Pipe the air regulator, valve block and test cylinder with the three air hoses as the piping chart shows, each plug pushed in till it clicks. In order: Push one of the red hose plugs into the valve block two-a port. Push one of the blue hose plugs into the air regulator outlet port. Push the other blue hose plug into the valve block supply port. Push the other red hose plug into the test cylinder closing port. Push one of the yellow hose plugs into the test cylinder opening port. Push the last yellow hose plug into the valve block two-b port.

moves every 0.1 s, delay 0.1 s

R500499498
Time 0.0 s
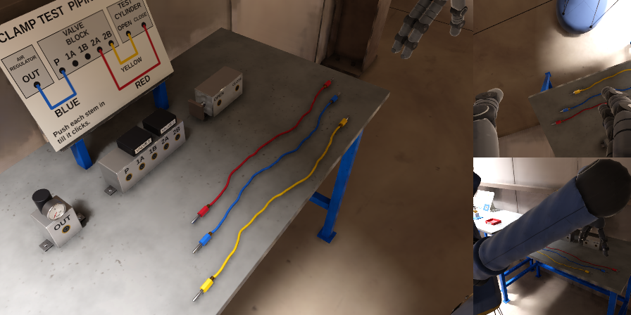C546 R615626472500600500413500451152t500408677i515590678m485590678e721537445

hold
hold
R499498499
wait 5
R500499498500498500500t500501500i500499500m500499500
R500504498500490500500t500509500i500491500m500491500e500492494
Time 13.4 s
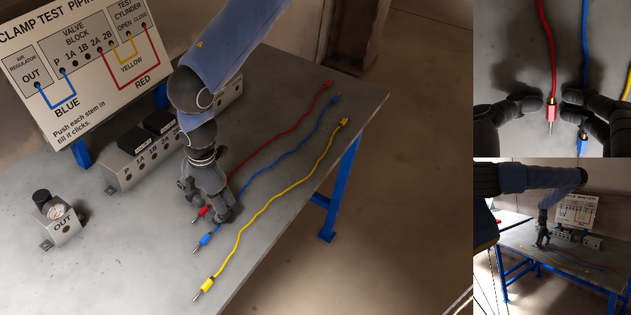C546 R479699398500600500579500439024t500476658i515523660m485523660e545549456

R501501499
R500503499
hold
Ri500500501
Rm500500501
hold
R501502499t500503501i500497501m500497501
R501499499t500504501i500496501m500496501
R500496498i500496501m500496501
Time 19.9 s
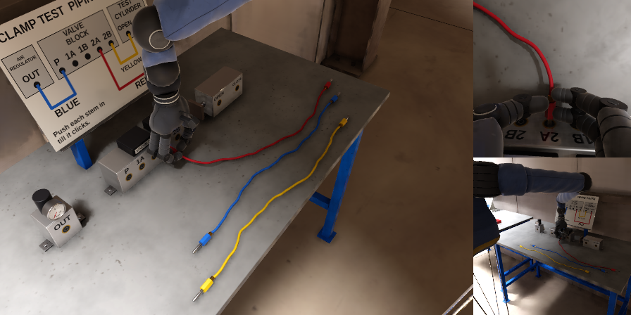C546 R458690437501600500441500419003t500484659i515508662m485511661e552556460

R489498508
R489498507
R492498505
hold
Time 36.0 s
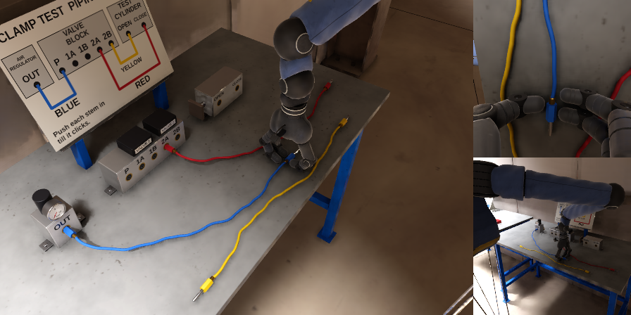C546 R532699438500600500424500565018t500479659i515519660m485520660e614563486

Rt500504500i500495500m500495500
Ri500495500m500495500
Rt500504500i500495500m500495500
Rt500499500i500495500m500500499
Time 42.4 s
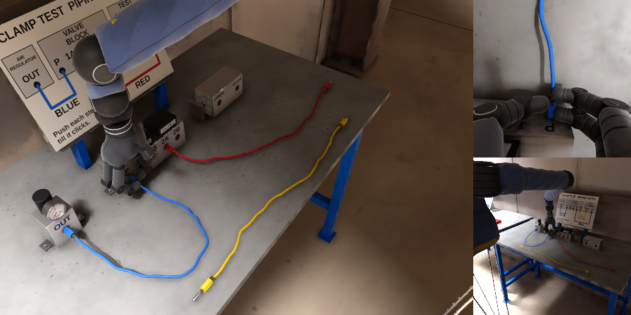C546 R435690412500600500441501419004t500484659i515510661m485513661e528555438

R500497498t500490500i500514500m500511500
R502494497i500508501m500511501
R506483495t500498500i500503500m500508500
R513471494m500505500e507483511
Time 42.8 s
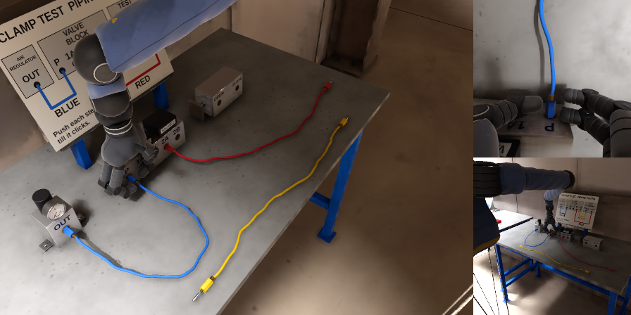C546 R435689412500600501441500419025t500475659i515523660m485524660e529554439

R530466493500501500500t500501500m500499500e518478523
R547470494500502500500m500497500e528479532
R558478502499505500500
R560487512499509499500m500498500
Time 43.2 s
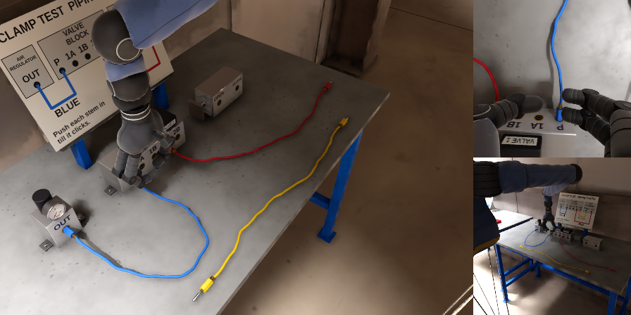C546 R450676410499600501439500420025t500476658i515523660m485524660e537545449

R559494524499513499500
R555496532499516499500
R552497539499517499500e550499534
R550498541500517498500
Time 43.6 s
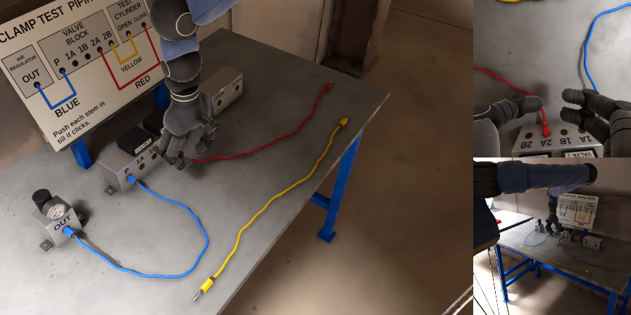C546 R473674421498600500425499434024t500476659i515523660m485523660e558543466

R548498543500518499500
R547499544500518499500
R546498546500517499500
R545499546500517499500
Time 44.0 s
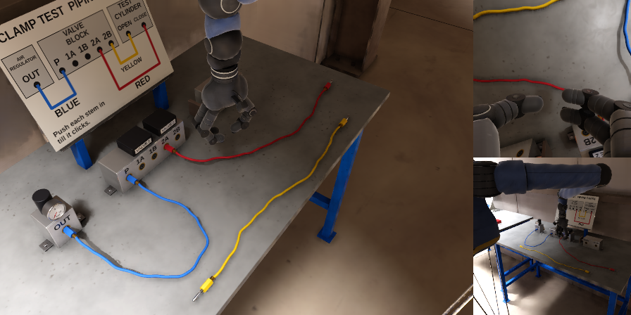C546 R494674440499600501411500455024t500476659i515523660m485523660e581543479

R545499546500517500500
R545499546500517500500
R544498546500517500500e549493512
R543499547500517500500e547491509
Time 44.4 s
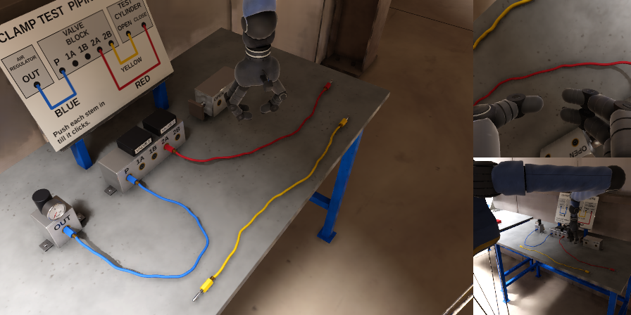C546 R513674461499600500402499479024t500476659i515523660m485523660e606545487

R543499547501517500500e548496507
R544500547500517499500
R544501546500517499500
R544501547500517500500e543503502
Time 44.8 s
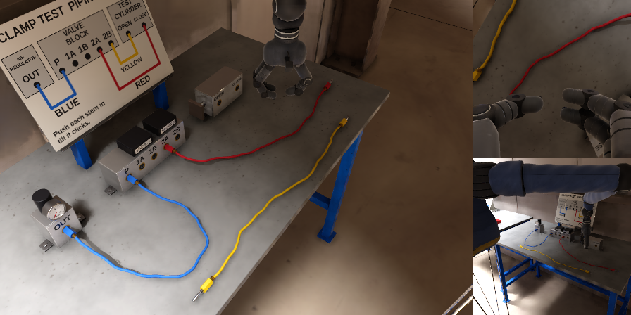C546 R531674481500600500400500504024t500476659i515523660m485523660e626542490

R544501547501517500500e542502500
R544502546501517500500e538502499
R544505545501516500500
R543508544501513500500
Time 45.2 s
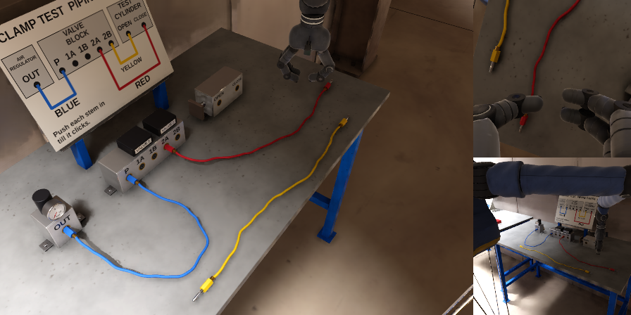C546 R550676502500600500404500529024t500476659i515523660m485523660e645543490

R541514539501509500500
R536518532500506500500e517508498
R527517522e508504499
R517512513501501500500e505505499
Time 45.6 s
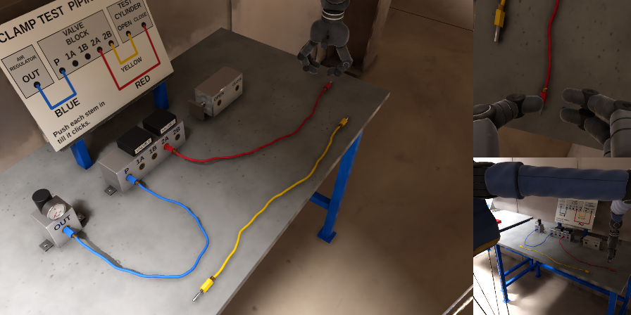C546 R566683518500600499409500541024t500476659i515523660m485523660e657545489

R509505505e501505500
R503501500e499504500
hold
hold
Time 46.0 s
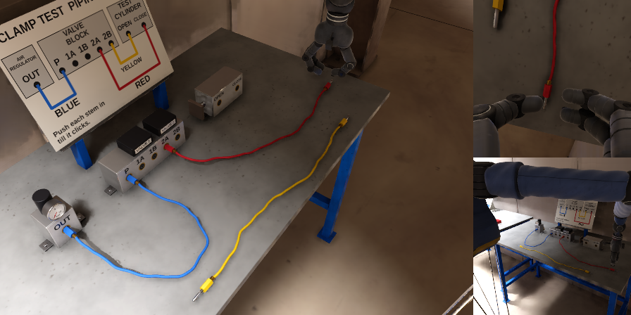C546 R569685521500600500409500541024t500476659i515523660m485523660e659546488

R501506495500503500500
R502513492500506500500
R502519492500510500500
R501521494501511500500
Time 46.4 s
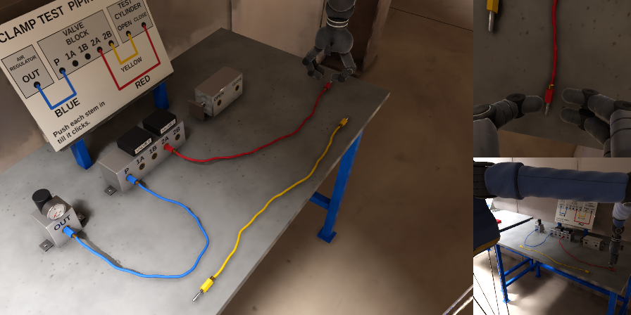C546 R570690519500600500411500546024t500476659i515523660m485523660e659548488

R501521496501508500500
R500517497500504500500
R500512498500502500500
R500508498e491503501
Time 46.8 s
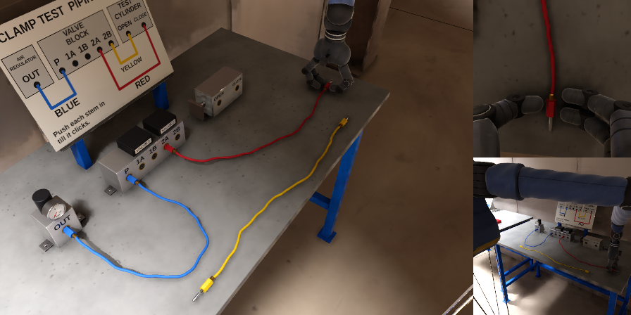C546 R570698518500600500417500555024t500476659i515523660m485523660e656552488

R501504499
Ri500500501
Rm500500501
hold
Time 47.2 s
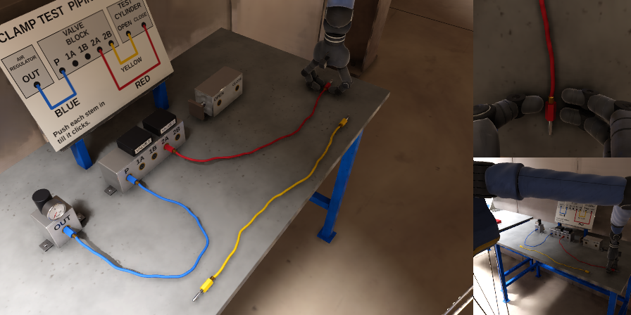C546 R570700518500600501417500556023t500476658i515522659m485522659e655552489

R501501498t500503499i500497500m500497500
R501498498t500509496i500493497m500493497
R500496498t500515493i500488495m500488495
R500495498t500516492i500487494m500487494
Rt500511496i500490497
R500496498t500511494i500491497m500489496
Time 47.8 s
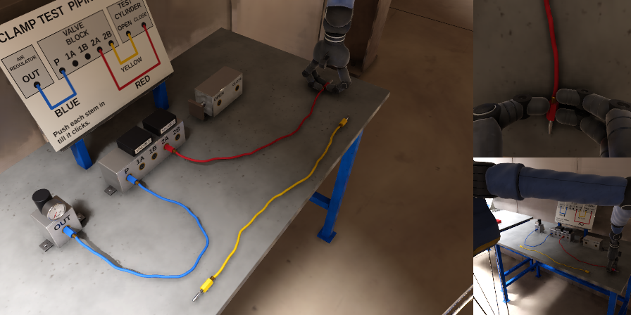C546 R570699518500600500417500556007t500485655i515514656m485516657e655552489

Rt500513493i500491497m500488496
Rt500514492i500490496m500487496
Rt500515492i500489496m500486495
Rt500515491
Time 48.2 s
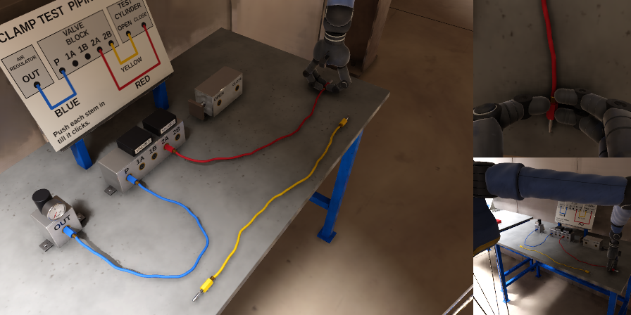C546 R570699518500600500417500556005t500486657i515512657m485515658e655551489

Rt500516490i500488494m500485493
Ri500488494m500485493
Rt500517490
hold
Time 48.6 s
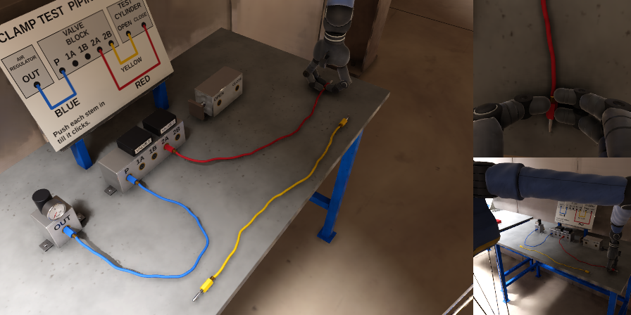C546 R570699518500600501417500556004t500486658i515512659m485514659e655551489

R500497499
R500493498
R498482497500499500500t500517489i500487493m500484493
R495472495500496500500
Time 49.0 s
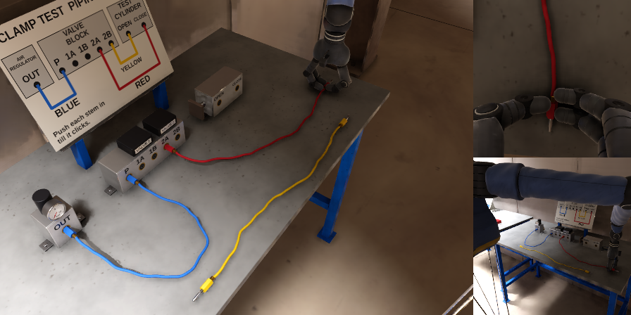C546 R570698518500600500417500556004t500486658i515512659m485514659e656551489

R486470490500488500500
R477474484500479500500t500518488i500486492m500483492
R471480482500474500500e476492504
R472487482500473499500
